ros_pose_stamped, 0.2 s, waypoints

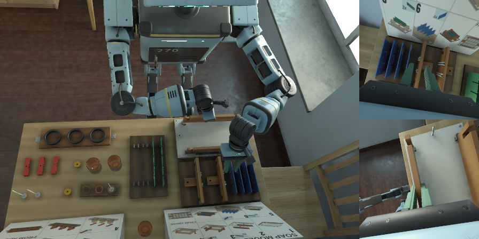R 361 149 872, 0 40 -92, 100 0 0, 12. L 630 168 942, 44 -2 -90, -1 -100 2, 28. Base. Camera 890 -170 1914, -44 14 -88, 10 99 11
right_pose: {position: {x: 0.3606, y: 0.1488, z: 0.8721}, orientation: {x: -0.693, y: -0.692, z: -0.143, w: 0.146}}
right_gripper: {position: 0.0117}
left_pose: {position: {x: 0.6303, y: 0.1676, z: 0.9424}, orientation: {x: 0.975, y: -0.001, z: 0.223, w: 0.011}}
left_gripper: {position: 0.0284}
base: {forward: 0.0000, left: 0.0000, turn_left: 0.000}

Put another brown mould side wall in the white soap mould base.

right_pose: {position: {x: 0.3593, y: 0.1505, z: 0.8672}, orientation: {x: -0.693, y: -0.693, z: -0.141, w: 0.140}}
right_gripper: {position: 0.0000}
left_pose: {position: {x: 0.6302, y: 0.1675, z: 0.9426}, orientation: {x: 0.975, y: -0.008, z: 0.222, w: 0.011}}
base: {forward: -0.0005, left: 0.0001, turn_left: 0.000}
